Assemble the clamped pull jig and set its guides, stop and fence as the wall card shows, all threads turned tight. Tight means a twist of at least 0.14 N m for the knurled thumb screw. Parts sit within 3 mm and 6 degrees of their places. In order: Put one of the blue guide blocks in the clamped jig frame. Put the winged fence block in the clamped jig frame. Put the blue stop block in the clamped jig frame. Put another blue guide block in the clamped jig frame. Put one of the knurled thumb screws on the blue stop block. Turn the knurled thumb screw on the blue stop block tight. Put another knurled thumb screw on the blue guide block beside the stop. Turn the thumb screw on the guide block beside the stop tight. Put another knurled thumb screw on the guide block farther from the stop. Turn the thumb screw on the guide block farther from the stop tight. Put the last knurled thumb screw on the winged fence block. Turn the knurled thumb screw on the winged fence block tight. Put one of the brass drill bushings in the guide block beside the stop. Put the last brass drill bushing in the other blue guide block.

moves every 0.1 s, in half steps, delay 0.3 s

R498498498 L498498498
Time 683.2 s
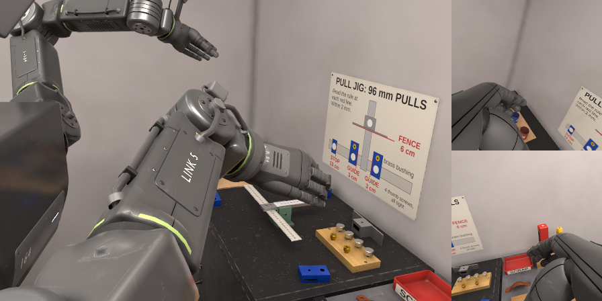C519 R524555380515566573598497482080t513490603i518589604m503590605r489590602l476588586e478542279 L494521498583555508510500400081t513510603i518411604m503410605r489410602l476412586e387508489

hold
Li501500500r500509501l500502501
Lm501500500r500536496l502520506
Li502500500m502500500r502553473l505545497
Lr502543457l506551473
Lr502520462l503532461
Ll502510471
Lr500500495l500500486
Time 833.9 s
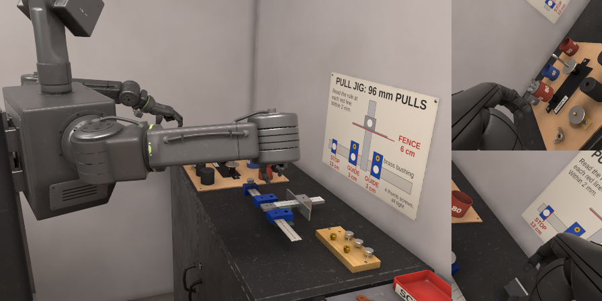C519 R538610514521596517575473560021t513516604i512563606m505536562r492534555l482533550e524552418 L452600597519594528406526477053t512494604i520428605m505428606r492466556l482467550e348559566

R593518409482464503500
R572512430484472504500
R550508454489480506500
R535504466491486505500e496446529
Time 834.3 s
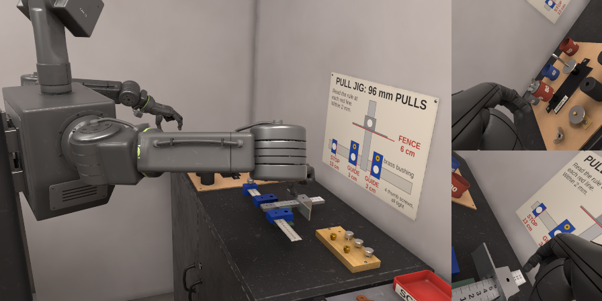C519 R556613496527594521554467577021t513516604i512563606m505536562r492534555l482533550e523552399 L452600597519594528406526477053t512494604i520428605m505428606r492466556l482467550e348559566

R528506470489488508500e497452535
R530504473491490505500e498468529
R533504475490492503500
R540508470489488506500
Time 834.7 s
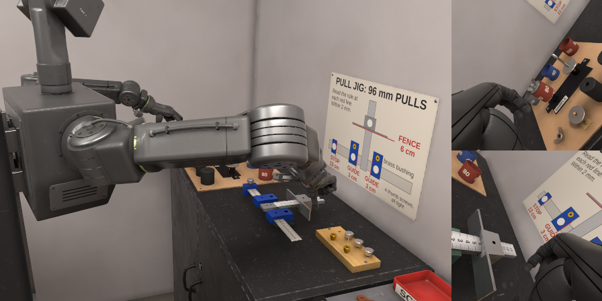C519 R566616487521596518543475586021t513516604i512563606m505536562r492534555l482533550e521544398 L452600597519594528406526477053t512494604i520428605m505428606r492466556l482467550e348559566

R556520453480478515500
R567534435475470524500
R563542436478466526500
R549544448485468522500
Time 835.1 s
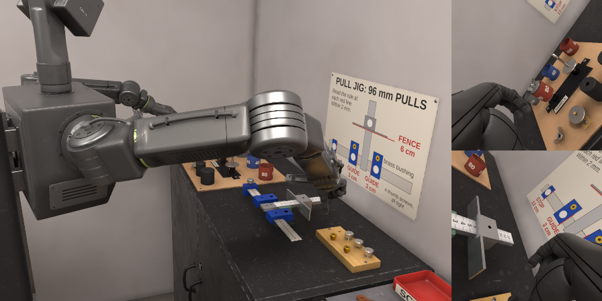C519 R572617483518598513540481590021t513516604i512563606m505536562r492534555l482533550e521542400 L452600598519594528406526477053t512494604i520428605m505428606r492466556l482467550e348558566

R528538470492478513500
R514530484495488507500
hold
R499508496
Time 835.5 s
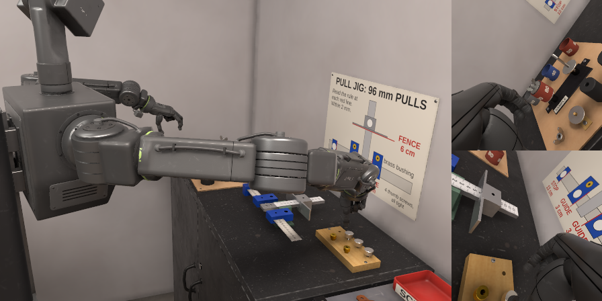C519 R581623473503600502526497596021t513516604i512563606m505536562r492534555l482533550e523559401 L452600597519594528406526477053t512494604i520428605m505428606r492466556l482467550e348558566

hold
hold
hold
hold
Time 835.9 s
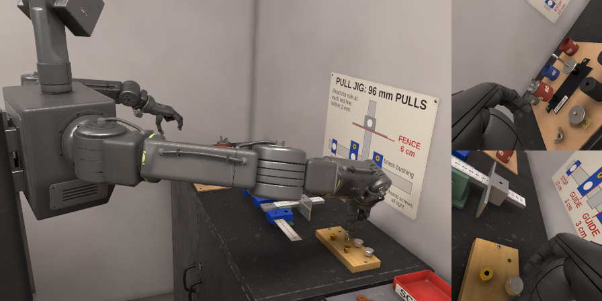C519 R583627471500600500521500598021t513516604i512563606m505536562r492534555l482533550e524563405 L452600597519594528406526477053t512494604i520428605m505428606r492466556l482467550e348558566

hold
hold
R498498500
hold
hold
R498498498
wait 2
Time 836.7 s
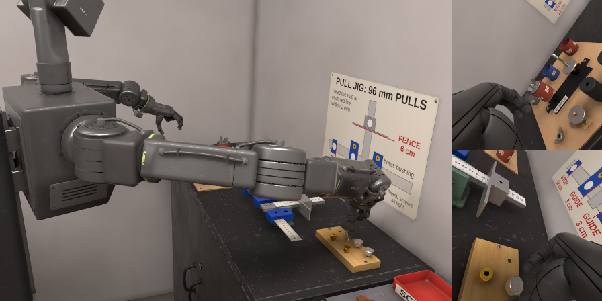C519 R583627472500600500521500598021t513516604i512563606m505536562r492534555l482533550e524563405 L452600597519594528406526477053t512494604i520428605m505428606r492466556l482467550e348558566

R498504498
R498510498
R498518498
R497520496
R497516496
R497510496
R498504498
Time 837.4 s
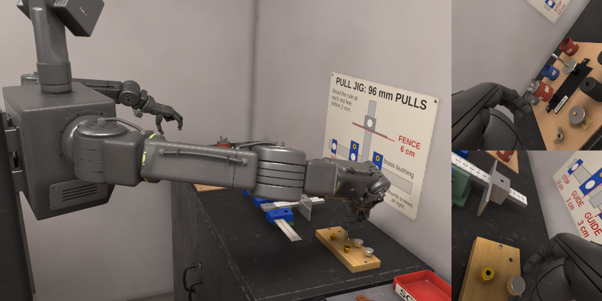C519 R583628471500600500521500598021t513516604i512563606m505536562r492534555l482533550e524563406 L452600597519594528406526477053t512494604i520428605m505428606r492466556l482467550e348558566

hold
hold
Rt500503500i500495499
Rt500505500i500492499
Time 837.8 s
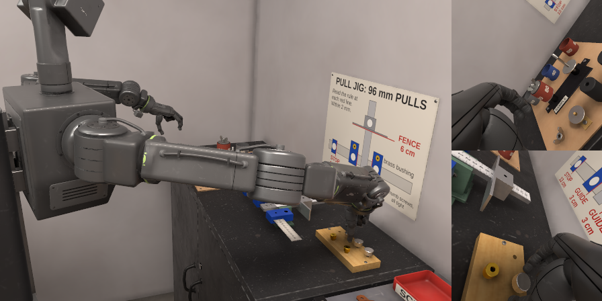C519 R583631471500600500521500598021t513516604i512563606m505536562r492534555l482533550e524565406 L452600597519594528406526477053t512494604i520428605m505428606r492466556l482467550e348558566

Rt500505500
Rt500504500i500495500
Rt500504500i500496500
Rt500504500i501496500
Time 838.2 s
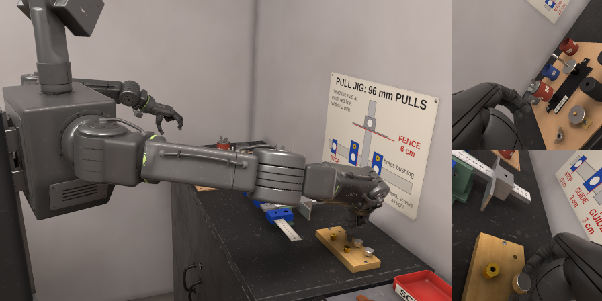C519 R583631471500600500521500598015t513519604i512558605m505536562r492534555l482533550e524565406 L452600597519594528406526477053t512494604i520428605m505428606r492466556l482467550e348558566

Rt500504500i500499500
Rt500503499i500496499
Rt500508498i501490497m500500498r500500498l500500498
Rt501513496i502485495m500500497
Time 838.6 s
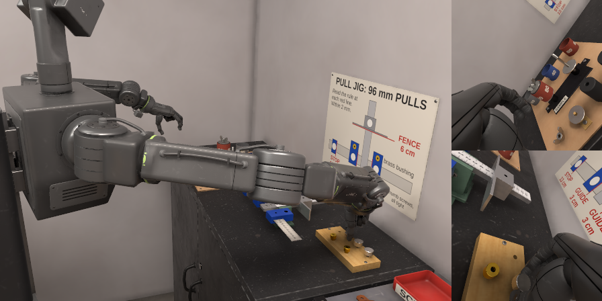C519 R583631471500600500521500598010t513522605i513555606m505536562r492534555l482533550e524565406 L452600597519594528406526477053t512494604i520428605m505428606r492466556l482467550e348558566

Rt501514496r500500497l501500498
Rt501515495i502485495m500500497l501500498
Rt501514496r500500498
Rt501509498i502490497m500500497r500500498l500500498
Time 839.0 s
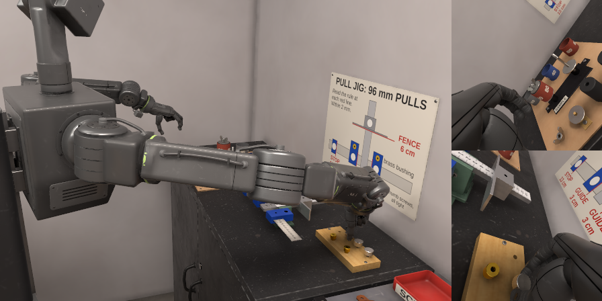C519 R583631471500600500521500598008t513524604i513553605m505536560r492534553l482533549e524565406 L452600597519594528406526477053t512494604i520428605m505428606r492466556l482467550e348558566

Rt500505499i501493498r500500498l500500498
Rm500500497r500500498
Rm500501498r500501498l500501498
R498492498i501494499
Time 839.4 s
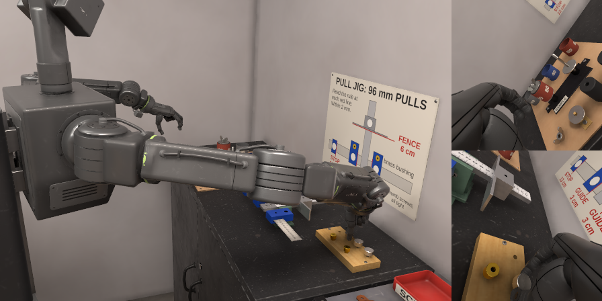C519 R583631471500600500521500598008t513524604i513553605m505536557r492534551l482533546e524565406 L452600597519594528406526477053t512494604i520428605m505428606r492466556l482467550e348558566

R498478498
R496460499
R492442501500498500500
R477434511500492500500
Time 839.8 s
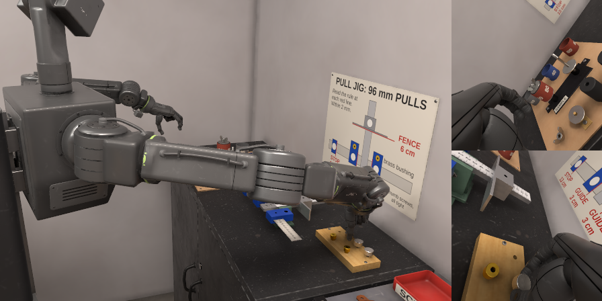C519 R583631471500600500521500598009t513523604i513554605m505537554r492534549l482534544e524565406 L452600597519594528406526477053t512494604i520428605m505428606r492466556l482467550e348558566

R458430527500484500500t501507498i501492497r499501500e500458490 Le504502501
R432436543500478500500t501509498i501491497r499501499e499456490
R411444556500474500500t501507498i500494498e499458496
R396454564500472502500t501508498i501493498e498462500
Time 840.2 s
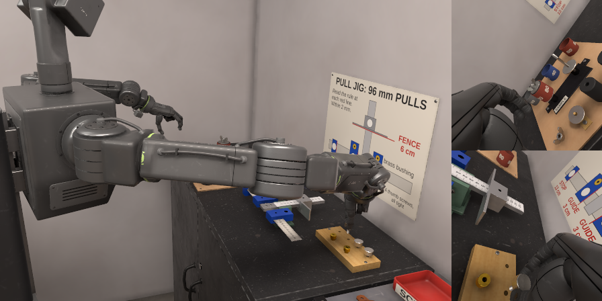C519 R581622472500600500519500598009t512523604i513554606m505537554r492534549l482534544e524561404 L452600597519594528406526477053t512494604i520428605m505428606r492466556l482467550e348558566

R389462569500472502500t501510498i501491498m500500499l500501499
R385468572500470502500t502511497i502489497r500501499
R384474574500470502500t502512497i502487496
R382480574500470502500t501514496i502486495
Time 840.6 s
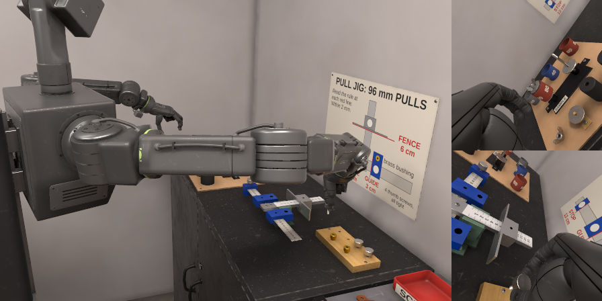C519 R568614481501600500505500600009t513523604i513553605m506537554r491535548l482534544e523554402 L452600597519594528406526477053t512494604i520428605m505428606r492466556l482467550e348559566

R382484573502470502500i502485495m500501499e502482540
R385494572502470500500i502486495
R389504567502472500500t501513496i502487496
R406514559500474500500t501511497i502489497
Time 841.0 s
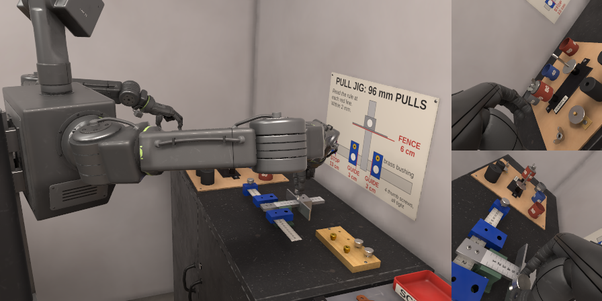C519 R550610494500600499489501599008t513524604i513553605m506537553r491536547l482535543e523550405 L452600597519594528406526477053t512494604i520428605m505428606r492466556l482467550e348559566

R430522543500480502500t501510497i502490497
R455524525500486502500t501508498i501491497
R475524512t501506499i501494498m500499501
R488518502r500500501
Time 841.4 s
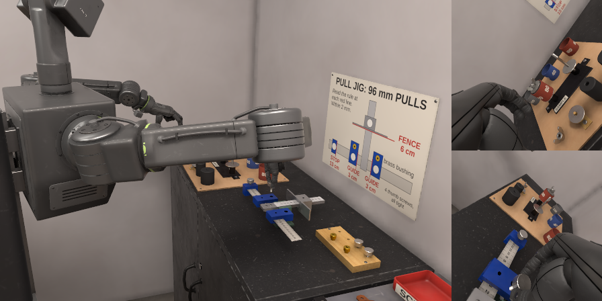C519 R533610505501600500474500597009t513524604i513553605m506538553r491536547l482535543e524548412 L452600598519594528406526477053t512494604i520428605m505428606r492466556l482467550e348559566

R496510499l501499501
Rm500500501
hold
hold
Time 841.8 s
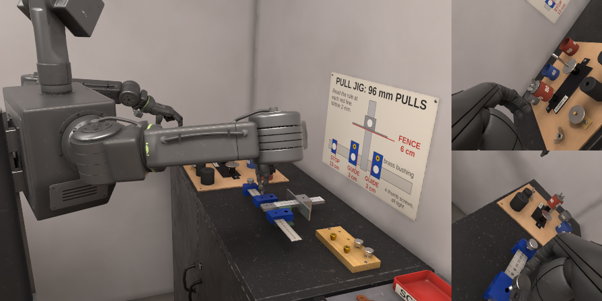C519 R529614507500600500470500595009t513523605i513553605m506537553r491536548l482535543e524550416 L452600598519594528406526477053t512494604i520428605m505428606r492466556l482467550e348559566

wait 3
R499500496
hold
hold
R499502496
R500506498500498498500
R502510498
R500510498
R500510498
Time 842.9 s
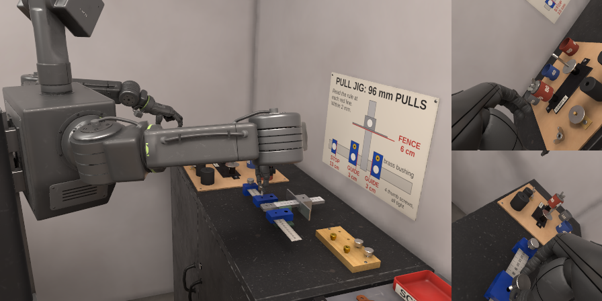C519 R529615507500600500470500595009t513523605i513553605m506537554r491536548l482534544e524551416 L452600598519594528406526477053t512494604i520428605m505428606r492466556l482467550e348559566

R500510498
R499512496
R499512496e499500506
R500510498e499498506
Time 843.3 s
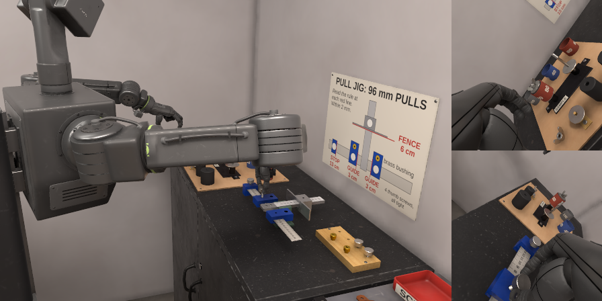C519 R529616507501600500469501595009t513523605i513553605m506537554r491536548l482534544e524552416 L452600598519594528406526477053t512494604i520428605m505428606r492466556l482467550e348559566

Re499498506
hold
hold
hold
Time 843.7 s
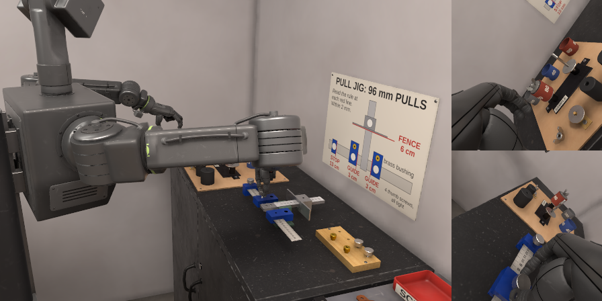C519 R530619507501600500469501595009t513523605i513553605m506537554r491536548l482534544e524552417 L452600598519594528406526477053t512494604i520428605m505428606r492466556l482467550e348559566

Rt501509498i501492498
Rt500499500i500501500m500500502r500500501l500500501
Rt500495500i500505500r500500502l500500502
Rt496496500i503504500m500500503
Rt491499500i508501500r500499502l501499502
R500498498t487504500i512496500m500500502
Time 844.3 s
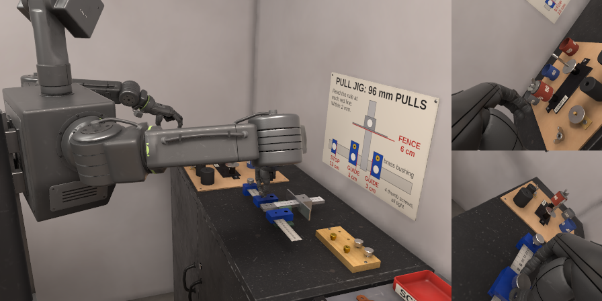C519 R530619507501600500469501595010t514523605i513554605m506537555r491536549l482534544e524552417 L452600598519594528406526477053t512494604i520428605m505428606r492466556l482467550e348559566

Rt488506500i511494500r500500502
Rt495507500i505493500m500500501l500500501
Rt503509500i499492499m500500501r500500501
Rt508511499i494489497
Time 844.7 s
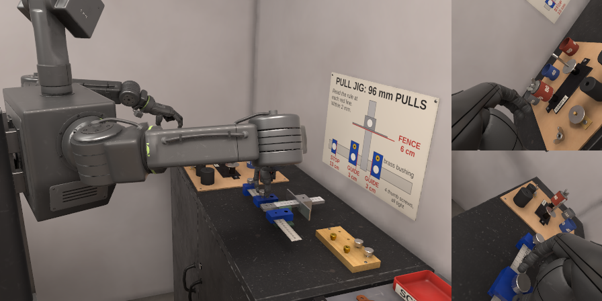C519 R530619507501600500469501595013t505520605i521556605m506537558r492535551l482533547e524552417 L452600598519594528406526477053t512494604i520428605m505428606r492466556l482467550e348559566

Rt509507499m500500501l500500501
Rt508506499r500500501
Rt509505499i495494497
Ri494494497
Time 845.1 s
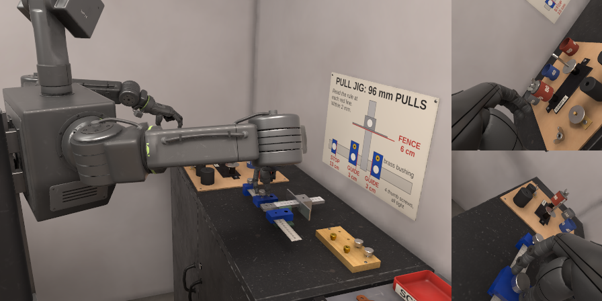C519 R530619507501600500469501595001t502528605i525548605m506537559r492535553l482533548e524552417 L452600598519594528406526477053t512494604i520428605m505428606r492466556l482467550e348559566

Rt510506498i494494497
Rt510507498i494493497
Rt510508497i494492497
Rt510509497m500500501
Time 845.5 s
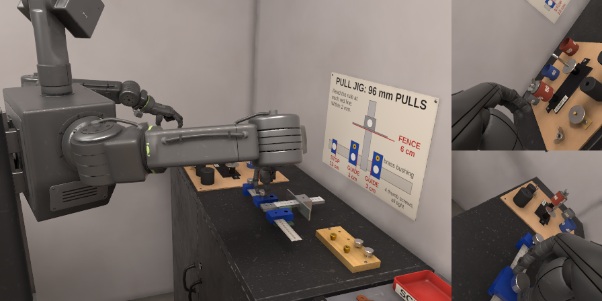C519 R530619507501600500469501595003t504527605i523549605m506537559r492535553l482533548e524552417 L452600598519594528406526477053t512494604i520428605m505428606r492466556l482467550e348559566

Ri497491497
Rt505500500i497501500
Rt503498500i498503500
Rt502496500i498505500
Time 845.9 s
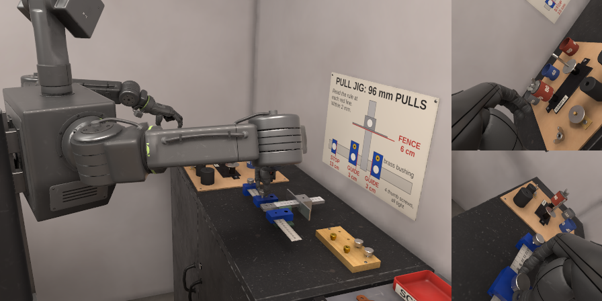C519 R530619507501600500469501595009t510523605i516552605m506537560r492535553l482533548e524552417 L452600598519594528406526477053t512494604i520428605m505428606r492466556l482467550e348559566

Rt499497500i501504500
Rt493499500i506502500
Rt488502500i512498500
Rt486506500i513494500
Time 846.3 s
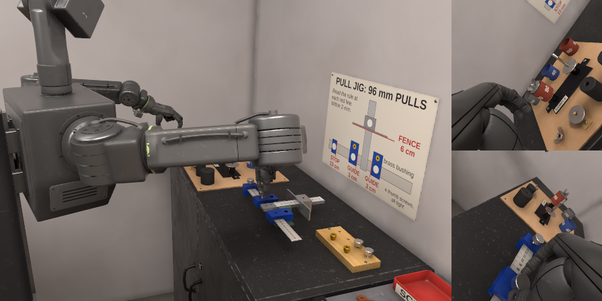C519 R530619507501600500469500595013t515521605i513555605m506537560r492535553l482533548e524552417 L452600598519594528406526477053t512494604i520428605m505428606r492466556l482467550e348559566

Rt491507500i508493500
Rt499509500i501492499
Rt506511499i495490498
Rt509511499i494490497
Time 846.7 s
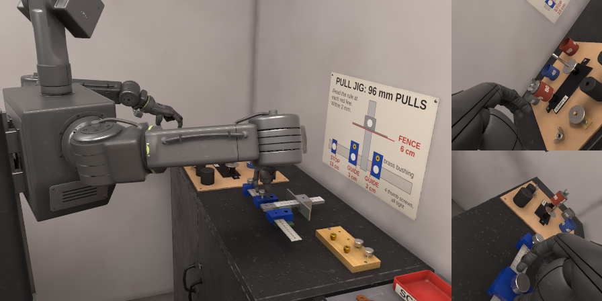C519 R530619507501600500469501595012t503521605i524555606m506537560r492535553l482533548e524552417 L452600598519594528406526477053t512494604i520428605m505428606r492466556l482467550e348559566

Rt509506499i495493497
hold
Rt509505499i495494497
Rt509506498i494493497
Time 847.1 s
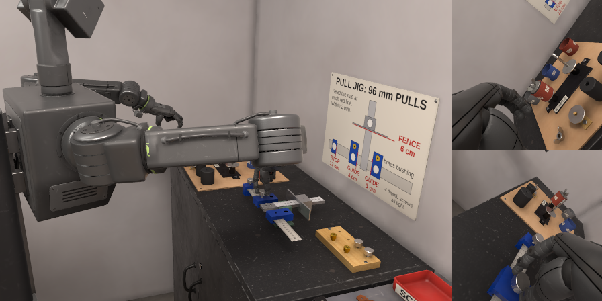C519 R530619507501600500469501595001t502529605i525548605m506537560r492535553l482533548e524552417 L452600598519594528406526477053t512494604i520428605m505428606r492466556l482467550e348559566

Rt510507498i494493497
Rt510508497i494493497
Rt510509497
Rt509510497i497491497
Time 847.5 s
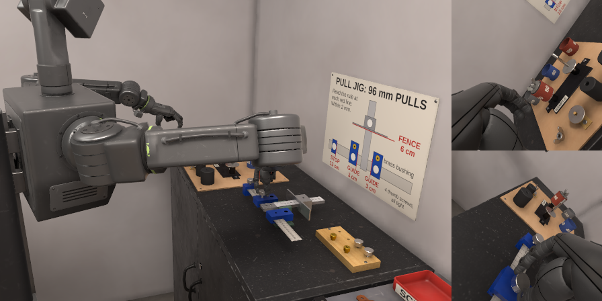C519 R530619507501600500469501595004t505526605i521550605m506537560r492535553l482533548e524552417 L452600598519594528406526477053t512494604i520428605m505428606r492466556l482467550e348559566

hold
Rt504499500i498502500
Rt502496500i498505500
Rt501496500i499505500
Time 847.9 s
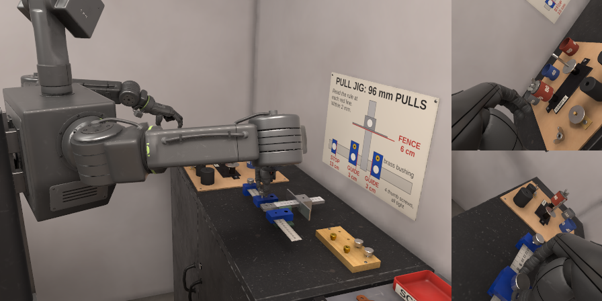C519 R530619507501600500469501595008t511524605i515552605m506537560r492535553l482533548e524552417 L452600598519594528406526477053t512494604i520428605m505428606r492466556l482467550e348559566

Rt496497500i504503500
Rt490500500i510500500
R500500498t486504500i513496500
Rt488507500i511494500
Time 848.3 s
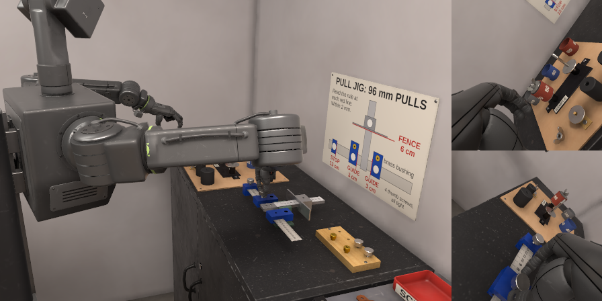C519 R530619507501600500469500595014t515520605i513556605m506537560r492535553l482533548e524552417 L452600598519594528406526477053t512494604i520428605m505428606r492466556l482467550e348559566

Rt495508499i504492499
Rt503510499i497490498
Rt508511498i493489497
Rt509506500
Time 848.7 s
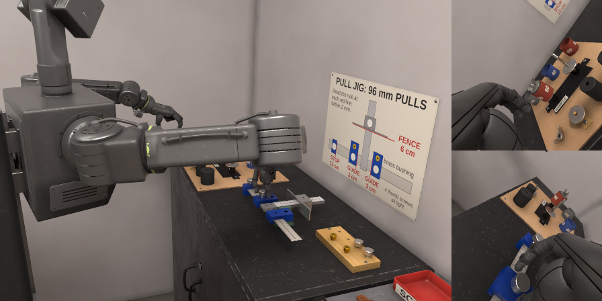C519 R530619507501600500469501595011t501522605i526554606m506537560r492535553l482533548e524552417 L452600598519594528406526477053t512494604i520428605m505428606r492466556l482467550e348559566

Rt509505500
Rt509505499i495494497
Rt510506498
Ri494494497
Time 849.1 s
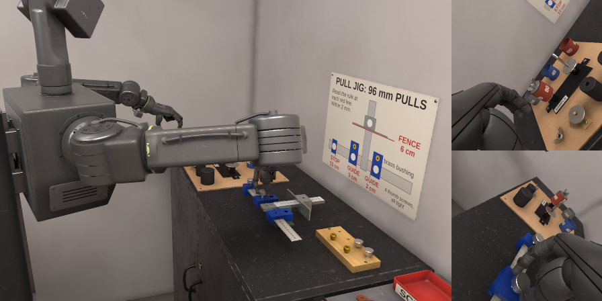C519 R530619507501600500469501595001t502529604i524548605m506537560r492535553l482533548e524552417 L452600598519594528406526477053t512494604i520428605m505428606r492466556l482467550e348559566

Rt510507498i494493497
Rt510508498
Rt510510497i496491497
hold
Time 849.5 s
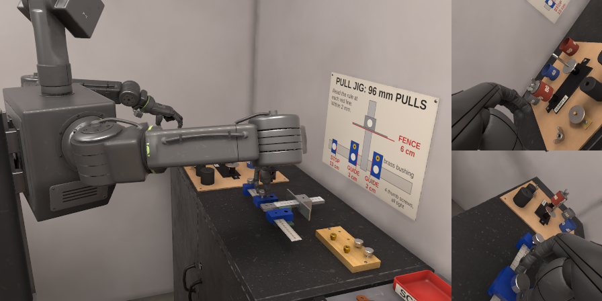C519 R530619508501600500469501595005t506526605i521550605m506537560r492535553l482533548e524552417 L452600598519594528406526477053t512494605i520428605m505428606r492466556l482467550e348559566

Rt504500500i497501500
Rt503497500i499504500
Rt502496500i499505500
Rt499497500i502504500
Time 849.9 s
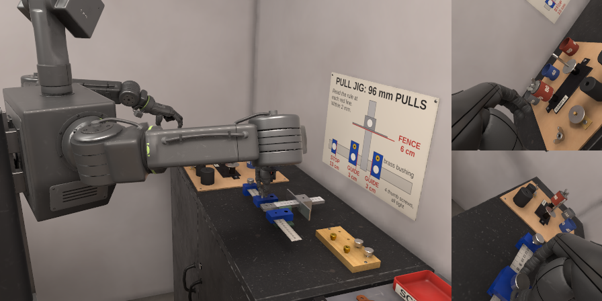C519 R530619508501600500469501595009t513523605i514552605m506537560r492535553l482533548e524552417 L452600598519594528406526477053t512494604i520428605m505428606r492466556l482467550e348559566

Rt492499500i507501500
Rt486503500i512497500
Rt486506500i513494500
Rt492507499i507493499
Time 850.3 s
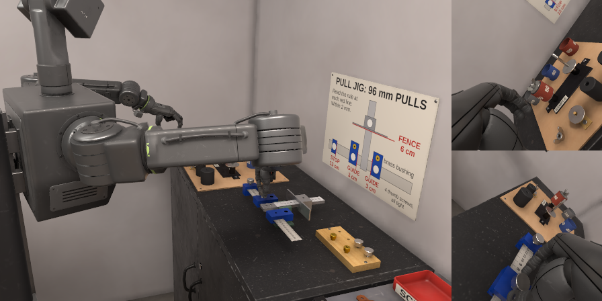C519 R530619507501600500469501595015t515520605i513557605m506537560r492535553l482533548e524552417 L452600598519594528406526477053t512494604i520428605m505428606r492466556l482467550e348559566

Rt501509499i500492499
Rt507511499i494490498
Rt508510499i493490498
Rt508506500i495493498
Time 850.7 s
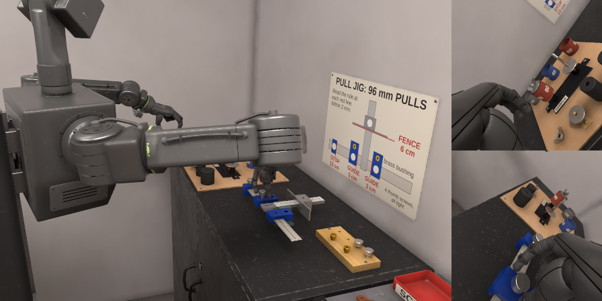C519 R530619507501600500469501595008t500524605i527552605m506537560r492535553l482533548e524552417 L452600598519594528406526477053t512494604i520428605m505428606r492466556l482467550e348559566

Rt509505499
Rt510505499i496493497
Rt510506498i495493496
Rt510507498i494493497
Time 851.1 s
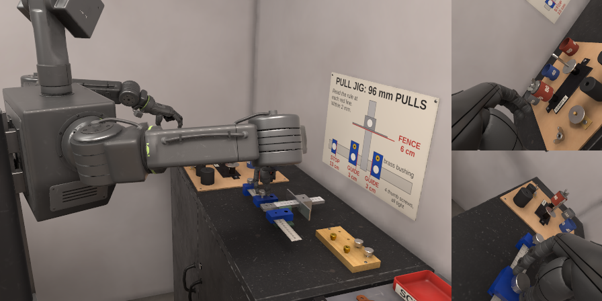C519 R530619507501600500469501595002t502528605i523549606m506537560r492535553l482533548e524552417 L452600598519594528406526477053t512494604i520428605m505428606r492466556l482467550e348559566

Rt510508497i494493496
Rt510509497i495492497
Rt509510497i496491497
hold
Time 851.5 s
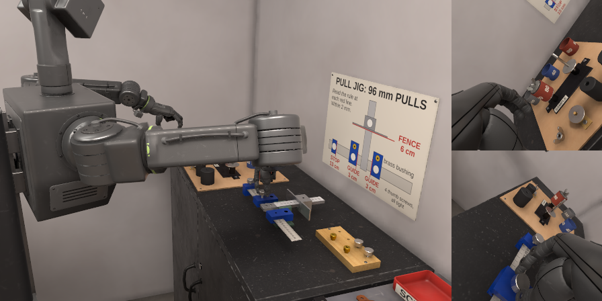C519 R530619508501600500469501595006t506525605i520551605m506537560r492535553l482533548e524552417 L452600598519594528406526477053t512494604i520428605m505428606r492466556l482467550e348559566

Rt503498500i498502500
Rt501495500i499505500
Ri500505500
Rt495497500i505503500
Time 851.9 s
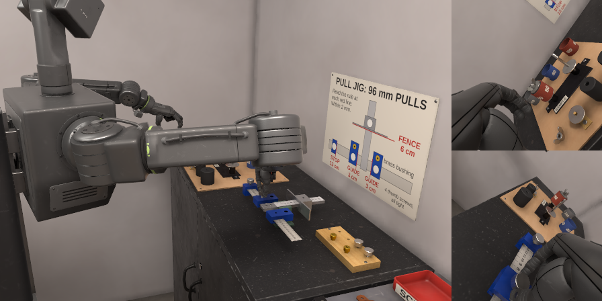C519 R530619507501600500469501595009t514524605i513553605m506537560r492535553l482533548e524552417 L452600598519594528406526477053t512494604i520428605m505428606r492466556l482467550e348559566

Rt489501500i511499500
Rt486505500i514495500
Rt490508500i510493500
Rt497509500i503492499
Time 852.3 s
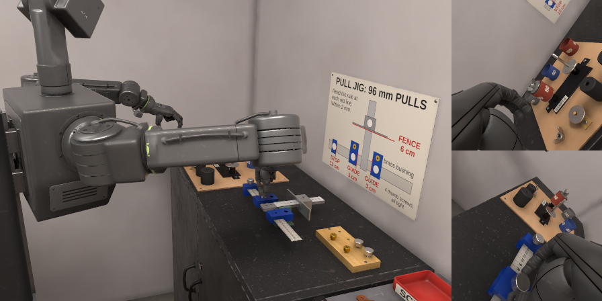C519 R530619507501600500469501595015t514519605i514557605m506537560r492535553l482533548e524552417 L452600598519594528406526477053t512494604i520428605m505428606r492466556l482467550e348559566

Rt504510499i496490498
Rt508511499i493489497
Rt509506499i495493498
Ri495494498
